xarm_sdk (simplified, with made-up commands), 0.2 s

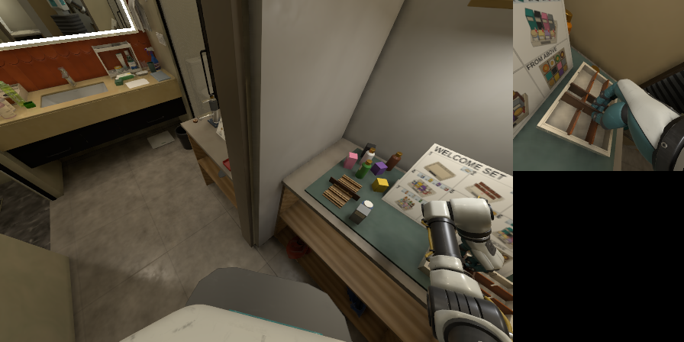R 356 -634 87, -3 -5 -100, -65 -76 6, 0, tips 15 39 124, 24 53 126, 7 54 125, -10 43 56, -22 42 51. Base. Camera 69 9 717, 65 13 -75, 20 -98 0
arm.set_servo_cartesian([355.9, -634.0, 87.3, 176.7, -0.6, -40.3])
arm.set_gripper_position(0)
arm.move_thumb(14.8, 39.2, 123.9)
arm.move_index(24.0, 53.2, 125.6)
arm.move_middle(7.1, 53.6, 125.0)
arm.move_ring(-10.4, 43.0, 55.8)
arm.move_little(-21.9, 41.7, 51.2)
base.move(0.0, 0.0, 0.0)

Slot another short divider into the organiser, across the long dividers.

arm.set_servo_cartesian([356.2, -633.9, 85.8, 176.7, -0.7, -40.3])
arm.move_thumb(16.6, 53.6, 118.6)
arm.move_index(21.8, 47.5, 122.7)
arm.move_middle(5.6, 46.6, 121.6)
arm.move_ring(-10.6, 43.4, 55.6)
arm.move_little(-21.1, 40.8, 52.0)
base.move(0.1, 0.0, 0.0)
